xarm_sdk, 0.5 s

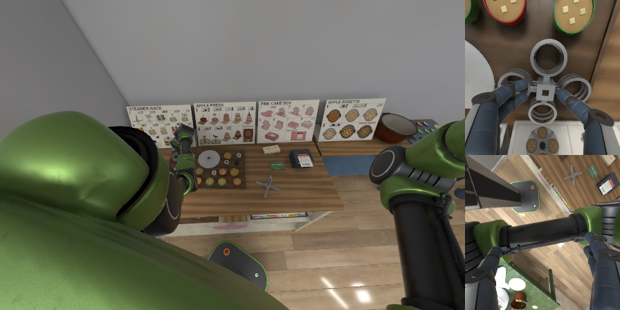R 274 -202 1500, 0 0 -100, 100 0 0, 126, tips 0 -75 146, 12 74 147, -12 74 147. L 433 660 851, 0 0 -100, -52 85 0, 46, tips 0 32 146, 12 -31 147, -12 -31 147. Base. Head 33 54. Camera 96 41 1706, 49 32 -81, 54 -84 0
right.set_servo_cartesian([273.5, -201.8, 1500.3, -179.9, 0.1, 90.0])
right.set_gripper_position(850)
right.move_thumb(0.0, -74.8, 145.6)
right.move_index(11.5, 73.6, 146.7)
right.move_middle(-11.5, 73.6, 146.7)
left.set_servo_cartesian([432.8, 659.8, 851.0, 179.9, 0.1, -148.5])
left.set_gripper_position(309)
left.move_thumb(0.0, 31.7, 145.9)
left.move_index(11.5, -31.0, 147.0)
left.move_middle(-11.5, -31.5, 147.0)
base.move(0.0, 0.0, 0.0)
head.move(33.0, 54.0)

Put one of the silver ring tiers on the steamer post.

right.set_servo_cartesian([273.8, -201.5, 1500.2, -179.9, 0.0, 90.0])
left.set_servo_cartesian([431.6, 660.0, 856.2, 180.0, 0.1, -148.4])
left.set_gripper_position(209)
left.move_thumb(0.0, 18.6, 142.7)
left.move_index(11.5, -21.2, 144.8)
left.move_middle(-11.5, -21.7, 144.9)
